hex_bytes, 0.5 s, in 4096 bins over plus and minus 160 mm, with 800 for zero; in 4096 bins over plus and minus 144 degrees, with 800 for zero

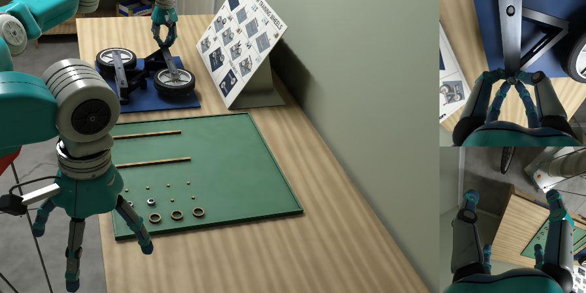R -124 503 439, -1 100 0, 12 0 99, 126, tips 0 -73 123, 72 0 123, 0 72 123, -72 0 123. L -121 738 1498, 0 100 0, -51 0 -86, 15, tips 0 14 124, 15 0 124, 0 -15 124, -14 0 123. Base. Camera 1677, 5 61 79, 100 -9 0

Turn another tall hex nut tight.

800800800800800800000800800800800800800800800800800800800800800800800800800BAC80087F80486E800803800793802790800804800800800
